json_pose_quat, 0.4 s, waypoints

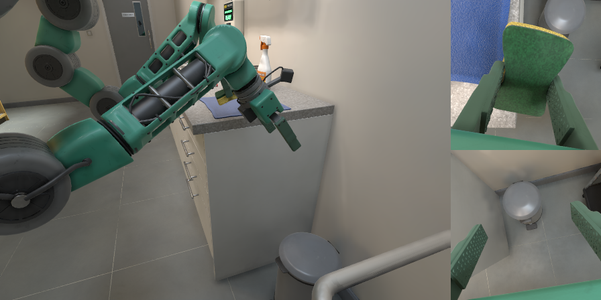R 446 -90 974, 58 0 -81, 0 -100 0, 104. L 415 219 1012, 32 -1 -95, -20 -98 -6, 49. Base. Camera 156 -553 1209, 26 85 -46, 95 -31 -3
{"right": {"position": [0.446, -0.090, 0.974], "rotation": [0.000, -0.953, -0.002, -0.304], "gripper": 0.104}, "left": {"position": [0.415, 0.219, 1.012], "rotation": [0.014, -0.981, 0.105, -0.161], "gripper": 0.049}, "base": [0.000, 0.000, 0.000]}

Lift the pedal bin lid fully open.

{"right": {"position": [0.446, -0.091, 0.974]}, "left": {"gripper": 0.046}, "base": [0.097, -0.052, 0.000]}
